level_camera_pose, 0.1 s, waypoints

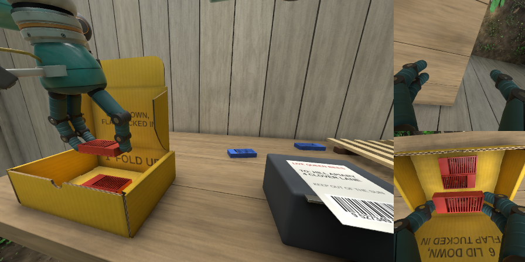R -171 75 225, 6 98 21, -97 1 25, 75, tips 0 -48 146, 12 45 146, -12 44 147. L -347 43 439, -8 99 13, -100 -9 5, 104, tips 0 61 146, 12 -61 147, -12 -60 147. Base. Head 3 14. Camera 172, 0 24 97, 100 0 0
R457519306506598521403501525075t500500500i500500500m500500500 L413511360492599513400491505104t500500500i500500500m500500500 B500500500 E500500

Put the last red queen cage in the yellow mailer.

R460529314506598521403501525061t500509500i500494500m500491500 L413511360492599512400491503106t500499500m500499500 B500501500 E502500
